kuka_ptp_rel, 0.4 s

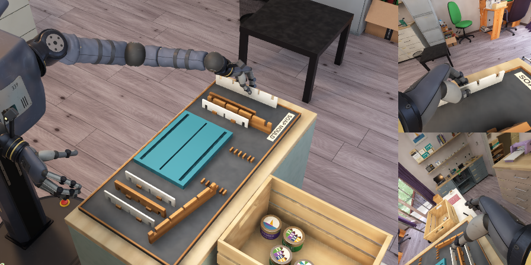R joints 76 55 -57 140 -145 87 -35, 516 -139 325, 63 66 -41, 71 -71 -6, 96, tips 15 -12 123, 21 106 124, 4 106 125, -13 107 122, -28 104 102. L joints 40 55 -21 61 20 -65 89, 612 684 48, 44 3 -90, -5 -100 -6, 0, tips 15 -37 124, 23 -53 125, 6 -52 125, -10 -40 59, -21 -40 53. Torso joints 684. Camera 1234 -667 1273, -38 60 -70, 85 53 -1

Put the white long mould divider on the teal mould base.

R: PTP_REL {A1 -0.01, A2 0.14, A3 0.07, A4 0.14, A5 0.06, A6 -0.01, A7 0.04}
L: PTP_REL {A1 0.89, A2 2.48, A3 1.46, A4 5.37, A5 2.72, A6 -4.62, A7 -3.00}
L: GRIP(0.0)
L: SET_ring({ring_x 0.1, ring_y -1.6, ring_z -2.7})
L: SET_little({little_x -0.6, little_y -1.6, little_z -2.8})
